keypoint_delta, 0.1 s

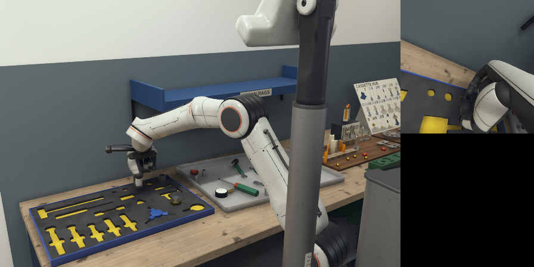R -240 593 1290, 0 100 5, -23 -5 97, 11, tips 24 43 155, 25 87 157, 9 64 89, -15 61 80, -31 59 72. Base. Camera 1436, 0 29 96, 100 1 0

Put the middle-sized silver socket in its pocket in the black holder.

R500498500502501495499500505t500496500i499505500m500499506r500497504l501497503
